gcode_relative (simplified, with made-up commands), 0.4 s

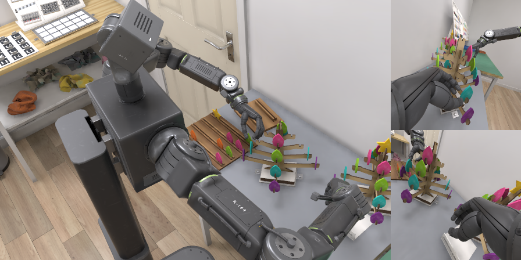R 448 -323 142, -10 27 -96, 78 62 10, 14, tips 10 28 104, 18 54 105, 4 54 105, -10 61 102, -23 63 92. L 413 20 146, -54 -59 -60, -70 71 -7, 15, tips 10 -27 104, 18 -55 105, 4 -55 105, -11 -61 102, -23 -63 92. Base. Camera -123 -820 1139, 27 68 -69, 87 -48 -13

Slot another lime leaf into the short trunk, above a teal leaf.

T1 G91 G1 X-0.3 Y0.3 Z0.2 A0.0 B0.0 C0.0 S14.0
T2 G91 G1 X-12.8 Y28.8 Z-4.5 A2.0 B-0.9 C15.3 S14.9
